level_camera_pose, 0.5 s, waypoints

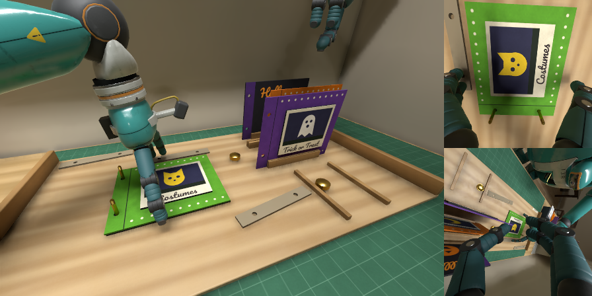R 162 -17 343, -41 70 -58, -41 -71 -57, 26, tips 0 -22 145, 12 21 146, -12 21 146. L -114 217 259, 14 99 4, 32 0 -95, 126, tips 0 93 134, 12 -91 136, -12 -91 135. Base. Head -19 30. Camera 245, 0 50 87, 100 0 0
R541496336459570442459429443026t500500500i500500500m500500500 L471554315514599504532500405126t500500500i500500500m500500500 B500500500 E500500

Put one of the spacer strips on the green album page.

L471547315t500501499i500499499m500498499
